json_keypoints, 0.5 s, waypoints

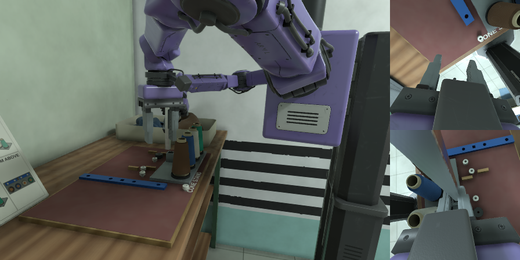R 462 19 141, -12 70 -71, 99 17 0, 15. L 354 261 185, 0 0 -100, -62 -79 0, 50. Base. Camera 62 762 341, 37 -90 -23, -92 -38 3
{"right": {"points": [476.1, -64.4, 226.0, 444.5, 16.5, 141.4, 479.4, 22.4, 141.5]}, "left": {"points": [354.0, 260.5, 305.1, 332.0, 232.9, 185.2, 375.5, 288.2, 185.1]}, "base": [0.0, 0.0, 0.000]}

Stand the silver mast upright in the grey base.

{"right": {"points": [467.5, -67.6, 221.0, 442.6, 14.6, 136.6, 462.3, 18.1, 136.5]}, "left": {"points": [354.1, 260.7, 305.0, 332.2, 233.1, 185.0, 375.7, 288.4, 185.0]}}
